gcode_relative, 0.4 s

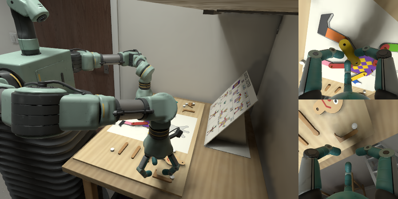R 578 -167 72, 0 1 -100, 36 -93 -1, 40, tips 0 -28 133, 24 14 132, -24 14 133. L 430 239 40, 0 0 -100, 63 78 0, 26, tips 0 25 133, 15 -11 131, -16 -11 131. Base. Camera 639 -608 547, -19 88 -44, 97 23 4

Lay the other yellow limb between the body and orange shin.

T1 G91 G1 X1.2 Y-1.8 Z-0.2 A0.0 B0.0 C0.0 S40.8
T2 G91 G1 X0.1 Y-1.6 Z-1.1 A-0.1 B-0.4 C1.0 S11.2
